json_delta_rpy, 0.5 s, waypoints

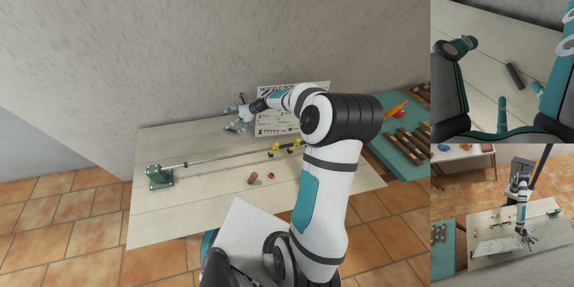R 565 405 925, -8 60 -80, 9 -79 -60, 123, tips 0 -72 147, 112 -37 129, 40 55 147, -41 56 147, -109 -35 133. Base. Camera 4 222 1563, 48 26 -84, 48 -88 0

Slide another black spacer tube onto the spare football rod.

{"arm": {"position": {"x": 3.6, "y": -2.7, "z": -6.2}, "rotation": {"roll": -0.1, "pitch": 0.1, "yaw": 0.5}, "grip": 0.55, "thumb": {"thumb_x": 0.0, "thumb_y": 14.4, "thumb_z": 0.0}, "index": {"index_x": 0.1, "index_y": -0.1, "index_z": -0.1}, "middle": {"middle_x": -13.0, "middle_y": -18.6, "middle_z": 0.0}, "ring": {"ring_x": 12.2, "ring_y": -16.2, "ring_z": 0.0}, "little": {"little_x": -4.1, "little_y": -1.6, "little_z": -4.2}}, "base": {"forward": -0.1, "left": -0.2, "turn_left": 0.0}}
